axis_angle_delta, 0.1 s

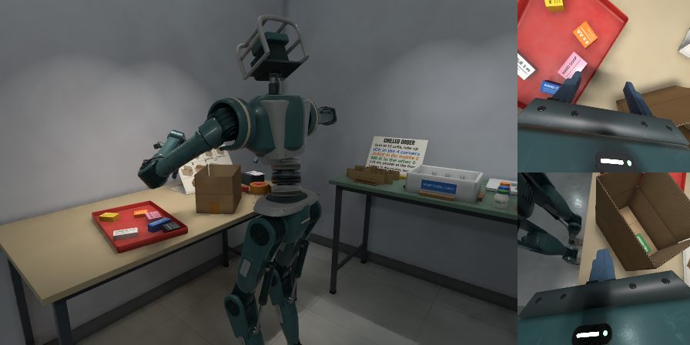R 325 -233 230, 0 67 -74, 94 25 23, 0. L 502 185 188, 38 4 -92, 18 -98 3, 76. Base. Camera -714 955 552, 63 -74 -24, -76 -65 0

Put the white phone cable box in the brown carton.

right position: 0.0 0.0 0.0
left position: -1.0 6.1 -2.3; rotation: 0.03 0.02 1.00 13.0
base: 0.0 0.0 0.0
